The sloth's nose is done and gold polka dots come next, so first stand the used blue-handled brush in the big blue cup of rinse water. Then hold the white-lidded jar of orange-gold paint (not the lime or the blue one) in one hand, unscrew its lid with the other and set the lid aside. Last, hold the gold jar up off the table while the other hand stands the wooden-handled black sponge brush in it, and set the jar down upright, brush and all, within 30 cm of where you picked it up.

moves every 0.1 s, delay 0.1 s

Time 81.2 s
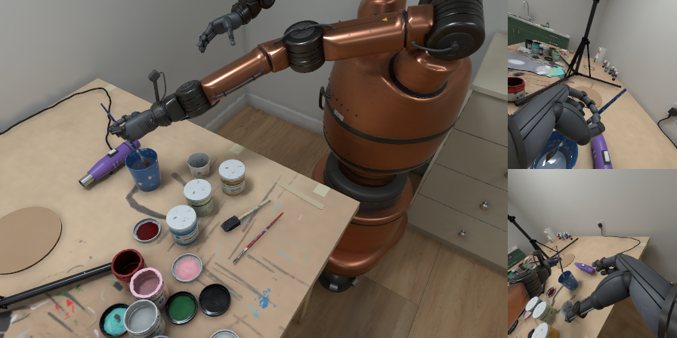C547 R473627486487535407404519520081t513490603i518589604m503590605r489590602e532540544 L411647421415538537538495592000t515471590i517459591m506462552r491464547e531610450

R500520500e499521500 L500520500e500520499
R501519500e500520500 L500518500e500519500
R501520500e500520500 L500520500e500521500
R500520500e500521500 L500520500e500521500
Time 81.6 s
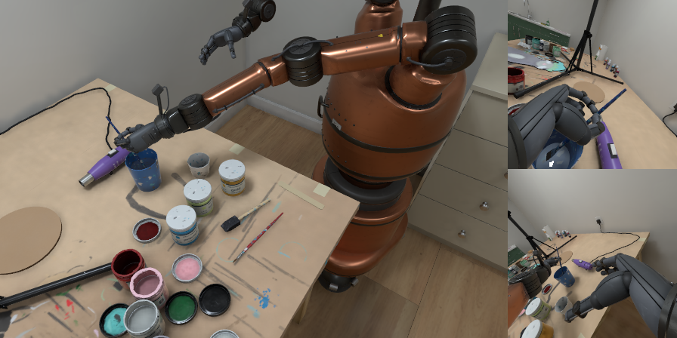C547 R473636486487534407404519520081t513490603i518589604m503590605r489590602e531549544 L411656421415538537538496592000t515471590i517459591m506462552r491464547e531619450

R500518500e502519500 L500518500e500519502
R500512500e504514500 L501511500e499514504
Re503506500 L501504500t502496499i500506496
hold
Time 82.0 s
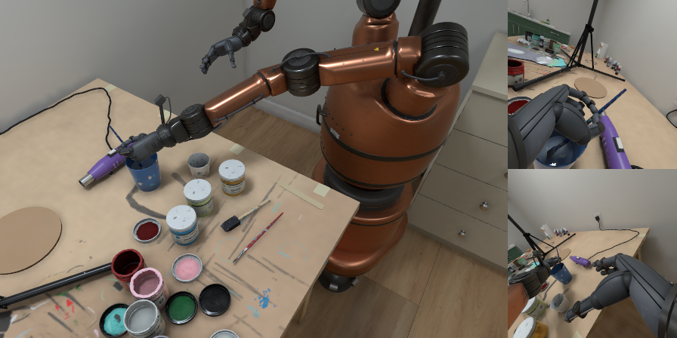C547 R473641486487534407404519520081t513490603i518589604m503590605r489590602e533555544 L411662421415538537538495592000t515471590i517459591m506462552r491464547e531625451

hold
hold
hold
L501500500t501497499i500504497
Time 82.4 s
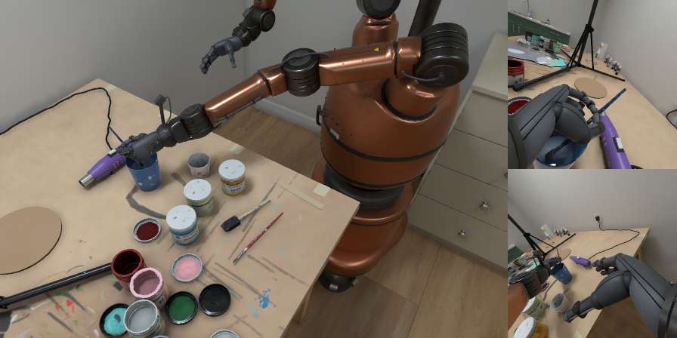C547 R473641486487534407404519520081t513490603i518589604m503590605r489590602e532555544 L411662421415538537538495592000t516471590i517459591m506462552r491464547e531625451

L502499499t500499500i500501499
L503499499t500501500i500499500
L503498499t500504500i500497501
L504496499t500506500i500494501m500500501
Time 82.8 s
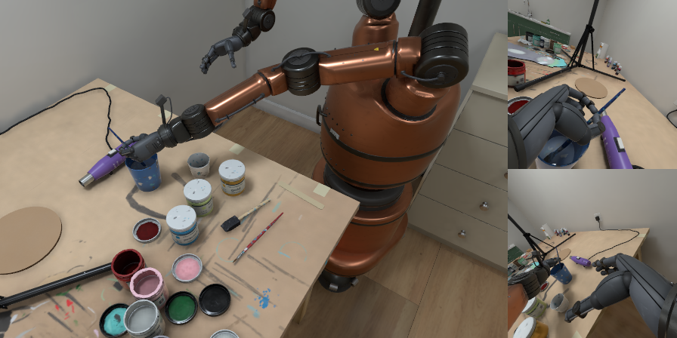C547 R473641486487534407404519520081t513490603i518589604m503590605r489590602e532555544 L412662420415538537538495592000t515473590i517458592m506462552r491464547e531625453

L507491497t499515501i499478500m500501505r500501504
L516481493t498519506i498471504m500501507r500502505
L525471490499501499500t498521512i497468512m500501507r500502506
L532472490495505496500t498523512i497473511m500500505r500501505
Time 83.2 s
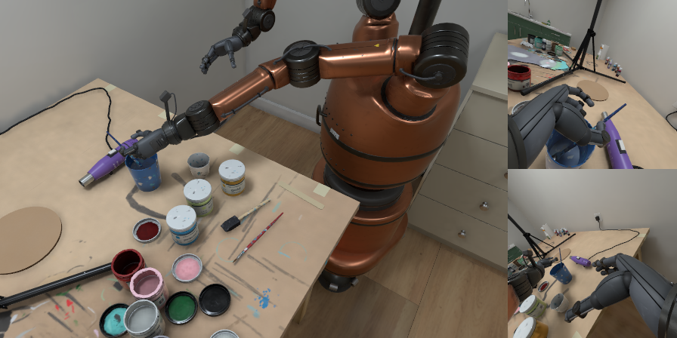C547 R473641486487534407404519520081t513490603i518589604m503590605r489590602e532555544 L419654417415538537538496592032t514491596i515429598m506464559r492466552e533621462

L535480491491508493500t500518507m500500503e505483523
L532491493488510491500t499512501m500500502r500500502e503481515
L528498496488511490500i500497499e500479507
L525501497488511490500r500500501e501478506
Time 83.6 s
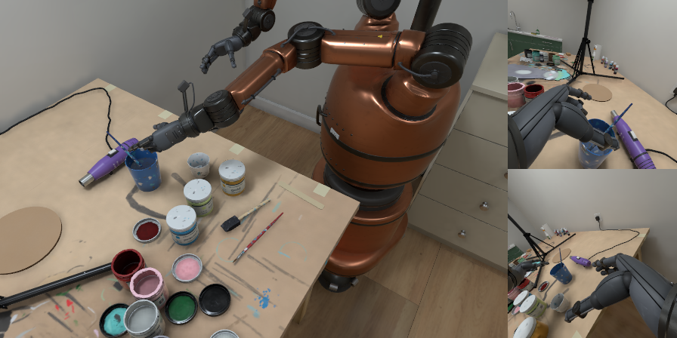C547 R473641485487534407404519520081t513490603i518589604m503590605r489590602e532555544 L432649415425552540549503587058t513509603i513413604m506464562r492466555e534616469

L524501498487511490500e500479504
L524502498488511490500t500501500i500499500e499478502
Re499498500 L524501499488512490500e500481501
L524502498488512490500
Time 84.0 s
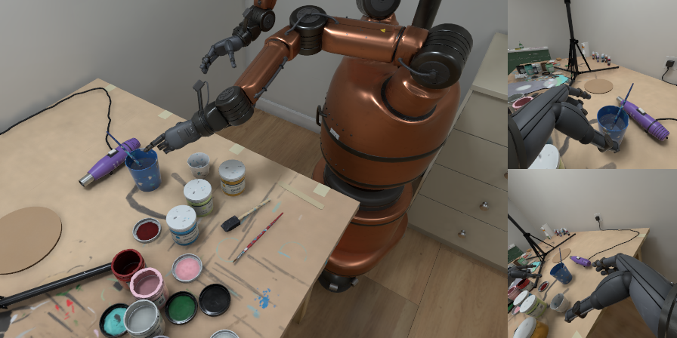C547 R473641485487534407404519520081t513490603i518589604m503590605r489590602e533555544 L443650414441570540564510576061t513510603i513411603m506464562r492466556e535607471

L525504498488511490500e502493504
L524501498488511491500e502488503
L524501498488511491500
L525503498488511490500
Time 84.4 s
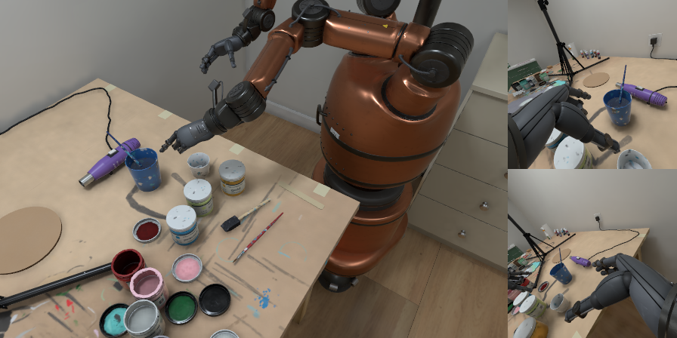C547 R473642486487534407404519520081t513490603i518589604m503590605r489590602e533556544 L456653413461586534579513560061t513511603i513411604m506464562r491466556e536602473

L524502499488511490500
L525504499488511490500
L525505499488511490500
L526507499488511490500e504499507
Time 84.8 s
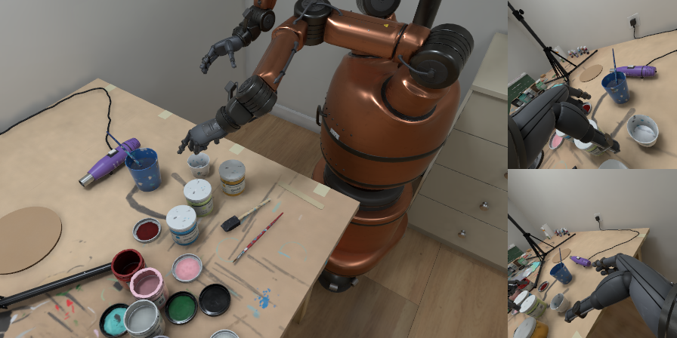C547 R473641486487534407404519520081t513490603i518589604m503590605r489590602e533555544 L466654412476594523588511546061t513511603i513411604m506464562r492466556e537602475

L527509499488511491500e504498507
L528512499488510491500e505498508
L528515499489510491500e505496508
L525515499491508492500e504498506
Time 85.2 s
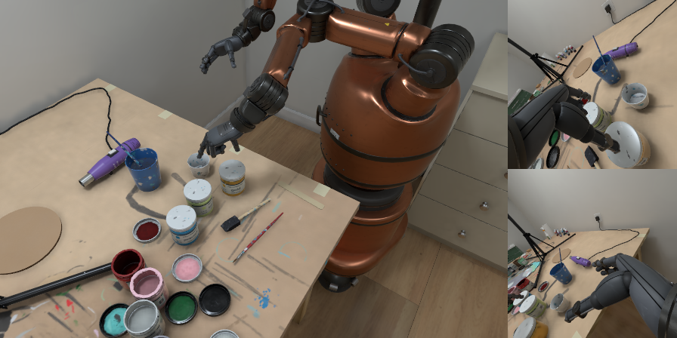C547 R473642486487534407404519520081t513490603i518589604m503590605r489590602e533556544 L480660411495600506596503528061t513511603i513411604m506464562r491466556e539602479

L519512499493506494500e503498505
L511508499
L503502499499501499500
hold
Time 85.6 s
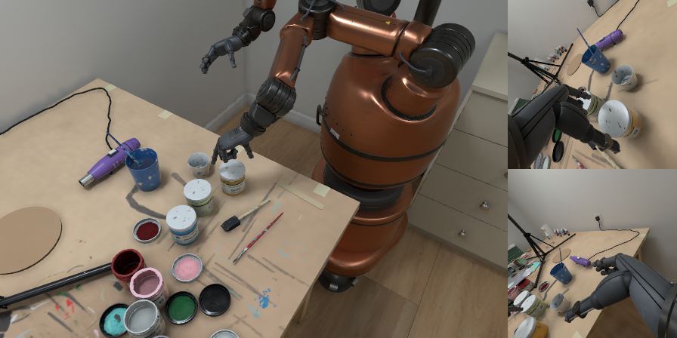C547 R473641486487534407404519520081t513490603i518589604m503590605r489590602e532555544 L485664411500600500598500522061t513511603i513411604m506464562r491466556e540601481

L500499500
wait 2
Li501500500m499499507r500500502
Li503500500m499495523r500502516
Li504500500m498468540r499485538
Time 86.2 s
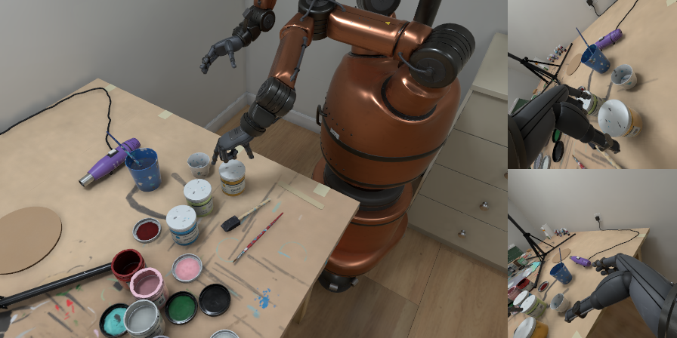C547 R473641486487534407404519520081t513490603i518589604m503590605r489590602e532555544 L485664411500600500598500522061t513511603i514411604m505464566r492467557e540601481

Lm499449535r498457544
Lm501458521r498444530
Lm499476504r499456510
Lm499488499r500482500
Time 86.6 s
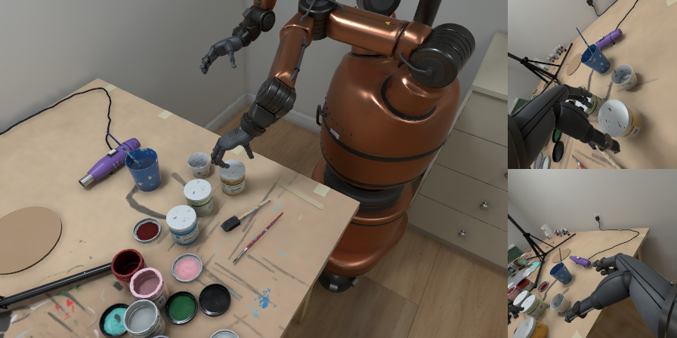C547 R473641486487534407404519520081t513490603i518589604m503590605r489590602e532555544 L485664411500600500598500522081t513511603i517411604m504422606r490433603e540601481

Lr500492499
Lm499494500
hold
hold
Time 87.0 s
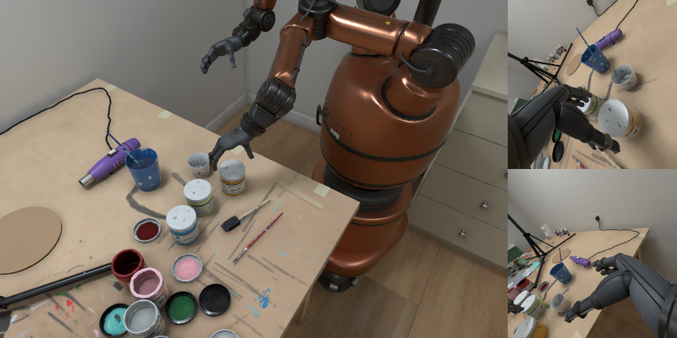C547 R473641486487534407404519520081t513490603i518589604m503590605r489590602e532555544 L485664411500600500598500522081t513511603i517411604m503410605r489411603e540601481

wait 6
L497508503
L495516506e500502500
L496518505e499496498
L498516503500500501500
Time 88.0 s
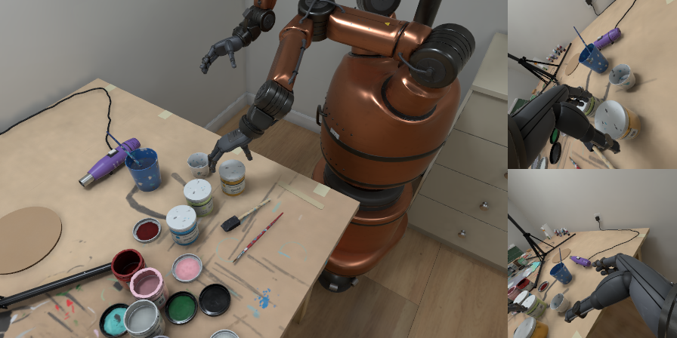C547 R473641486487534407404519521081t513490603i518589604m503590605r489590602e533556544 L484668412501600500598499522081t513511603i517411604m503410605r489410602e540601480

L500515501
L500514500
L500509500
hold
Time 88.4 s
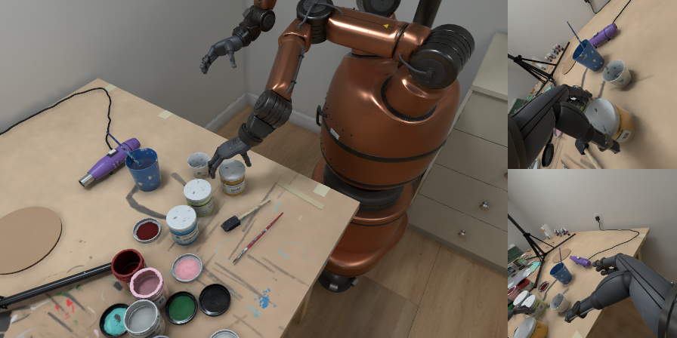C547 R473641486487534407404519520081t513490603i518589604m503590605r489590602e533555544 L484674412500600500598500522081t513511603i517411604m503410605r489410602e540604480

hold
hold
Lt500494502i500504502m500504500r500503500
Lt500490502i500510502m500505500r500505500
Lt500491501m500505500
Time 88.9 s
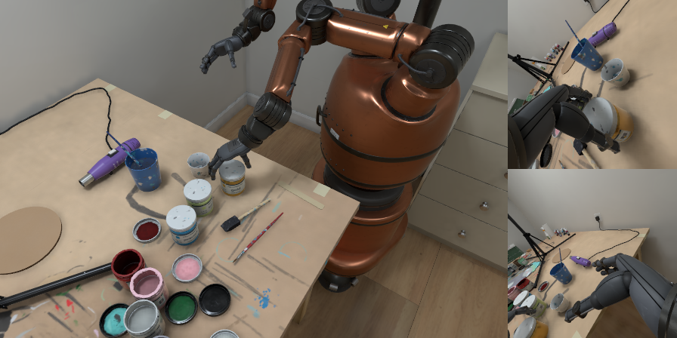C547 R473641486487534407404519520081t513490603i518589604m503590605r489590602e533555544 L484675412500600500598500522081t513508604i517412605m503412605r489412603e539604480

Lt500496500i500505500m500505500r500504500
Lt500502500i500503500m500505500r500504500
Li500503500m500505500r500504500
Li500504500m500505500r500504500
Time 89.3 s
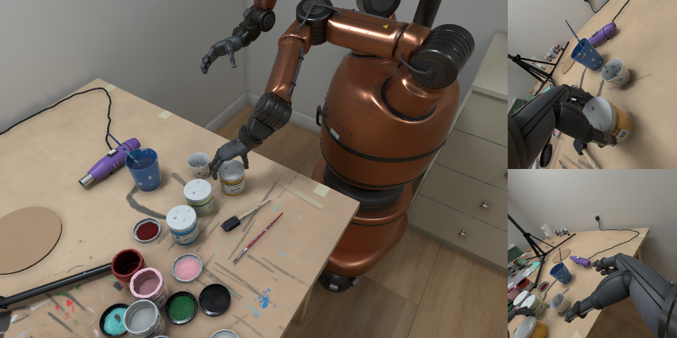C547 R473641486487534407404519520081t513490603i518589604m503590605r489590602e533555544 L484675412500600500598500522073t513504604i517420606m504417605r490417602e540604480

Li500503500m500505500r500504500
Lt500501500i500499500m500505500r500504500
Lm499500500r500505500
Lt500488502i500506500m500503500r500506500
Lt501472503i500515500m500507500
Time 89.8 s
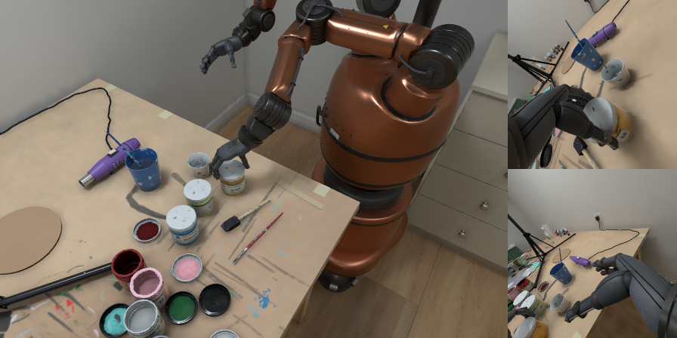C547 R473641486487534407404519520081t513490603i518589604m503590605r489590602e533555544 L484675412500600500598500522072t513507604i517422606m503422605r490423602e539604480

Lt501459499i500522499m500512499
Lm500512499r500505500
Li499522498m500513498
Lr500506500
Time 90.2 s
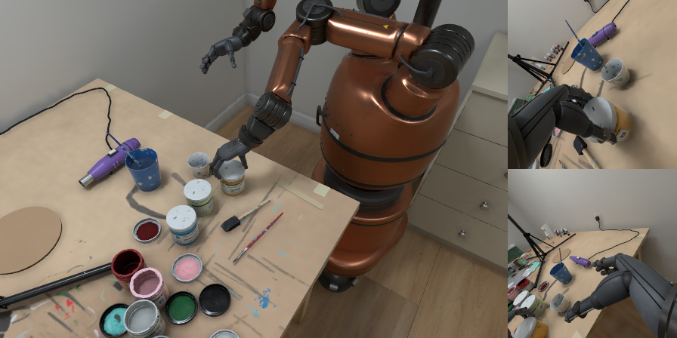C547 R473641486487534407404519520081t513490603i518589604m503590605r489590602e533555544 L484675413500600500598500522065t514500606i518424606m503422605r489426602e540604480

Lt500465498
L500499500m501513499
R501502498500499500500 L501488500500502500500
R503504495500498501500 L503475501500505500500
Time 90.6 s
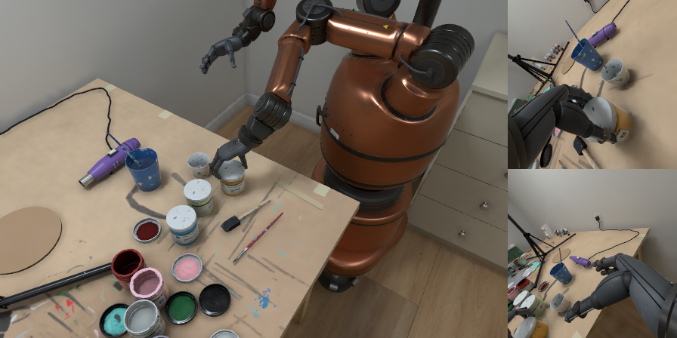C547 R473641485487534407404519520081t513490603i518589604m503590605r489590602e532556544 L484675413500600500598500522065t514501606i517425606m502423605r489426603e540603480

R504505492499497501500 L505473502500510500500t498464497
R504507490499497501500 L508480503500516500500
R504509489499497502500 L509488503500519500500
R505509487499496502500 L509492503500519500500e495501492
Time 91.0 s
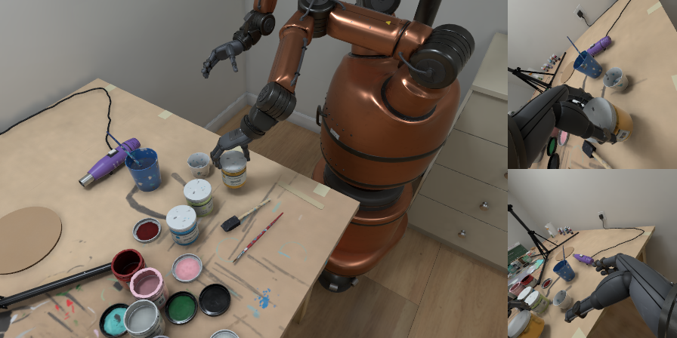C547 R474644482490534406403518517081t513490603i518589604m503590605r489590602e530558543 L486666413500600500600500507065t513501606i517425606m503423605r489426603e539598479

R506510486499495502500 L509494503500518500500e495502492
R506510486499495502500 L509496504500518500500
R506510486498495502500 L509497504500519500500
R506510486498495502500 L509497504500519500500
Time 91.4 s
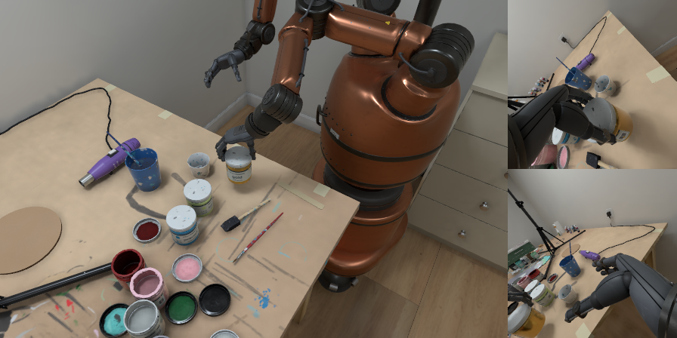C547 R477649476497532405402515509081t513490603i518589604m503590605r489590602e525564541 L490663415500600500597500475064t512501606i517425606m503423605r489426603e537598474

R506511486499495502500 L508497504500519500500
R506510486499495502500 L507498504500518499500
R506510486499495501500 L506498504500518500500e496504492
R506510486499495501500 L505498505500519500500
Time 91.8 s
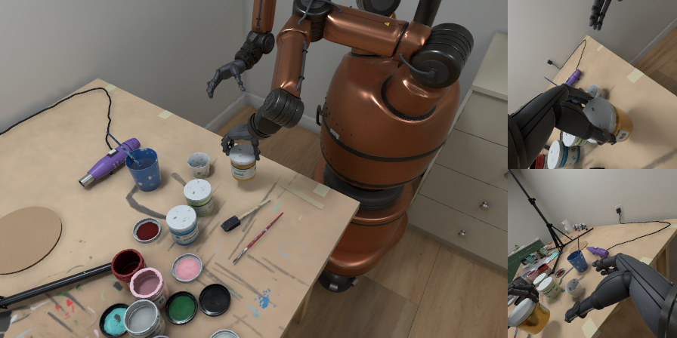C547 R480654469503529404401513501081t513490603i518589604m503590605r489590602e521570538 L493663417500600500586500449064t512501606i517425606m503423605r489426603e535598470

R506510486499495502500 L505498506500519500500e496495489
R505510486499495502500 L504497506501518500500e497487490
R506511486499495502500 L503498506501518500500e497485488
R506511486499495502500 L502498506500519500500e498487490
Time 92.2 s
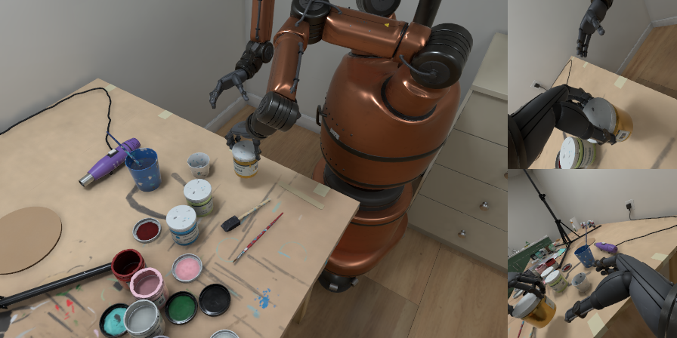C547 R482658464509528405401510494081t513490603i518589604m503590605r489590602e518575536 L495662419500600500570500429064t512501606i517425606m503423605r489426603e533596467

R505510486498496502500 L501498507500519500500e498487488
R506510486498495502500 L501498507500518500500e499487490
R506510486499495502500 L501499507500518500500e499487489
R506510487499495502500 L500499507500519500500e499490490
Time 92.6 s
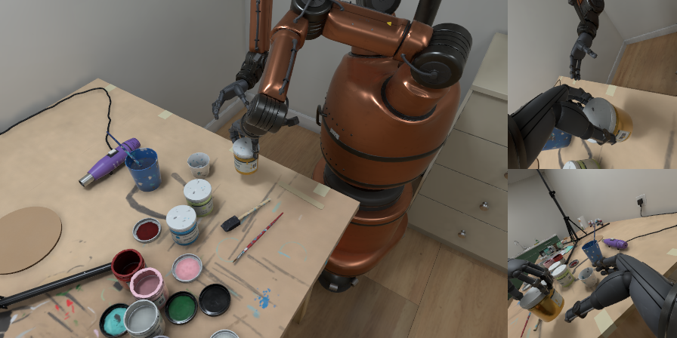C547 R485662458515526405401507486081t513490603i518589604m503590605r489590602e516581533 L495662422500600500547500412064t512501606i517425606m503423605r489426603e533591462

R506510487499495502500 L500498507500519500500e499494493
R505510487499496502500 L501498507500518500500e500492493
R506509487499496501500 L500498507500518500500e500492492
R505509488499496501500 L500499507500519500500e500491491
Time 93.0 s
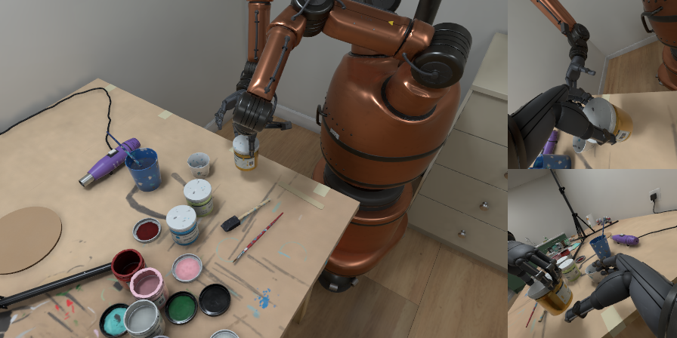C547 R487667452521525406402504479081t513490603i518589604m503590605r489590602e513587529 L495662425500600500521500402064t512501606i517425606m503423605r489426603e532587459

R504508489499496502500 L500499507500519500500e500492492
R504507490499497502500 L500499507500518500500e500492492
R504506492500497501500 L500498507500517500500e500494494
R504505492500497501500 L501498506500515500500t500465498r502506499e500496496
